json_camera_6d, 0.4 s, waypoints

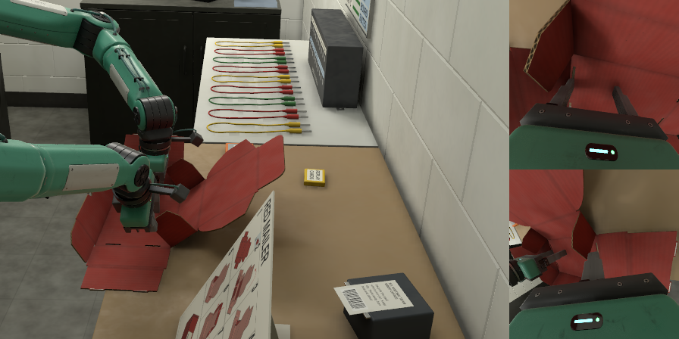R -203 109 1357, 11 54 83, -3 84 -54, 0. L -222 66 1578, -3 90 44, 2 44 -90, 75. Base. Camera 773, 4 -90 -44
{"right": {"position": [-0.203, 0.109, 1.357], "rotation": [0.994, -0.032, -0.107, -0.032, 0.839, -0.543], "gripper": 0.000}, "left": {"position": [-0.222, 0.066, 1.578], "rotation": [0.999, 0.022, 0.035, 0.022, 0.439, -0.898], "gripper": 0.075}, "base": [0.000, 0.000, 0.000]}

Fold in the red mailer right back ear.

{"right": {"position": [-0.292, 0.145, 1.303], "rotation": [0.993, -0.063, -0.098, -0.022, 0.721, -0.693], "gripper": 0.000}, "left": {"position": [-0.224, 0.075, 1.588], "rotation": [0.999, 0.026, 0.038, 0.023, 0.446, -0.895], "gripper": 0.075}, "base": [0.000, 0.000, 0.000]}
